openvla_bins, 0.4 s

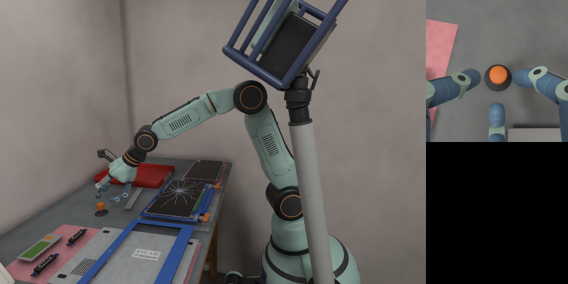R -367 178 789, -62 76 20, 38 7 92, 38, tips 0 -27 146, 23 13 146, -23 13 146. Base. Camera 435, 2 -97 -26

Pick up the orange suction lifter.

123 143 133 128 130 129 69 128 128 128 128 128 128 128 128 128 128 128 128
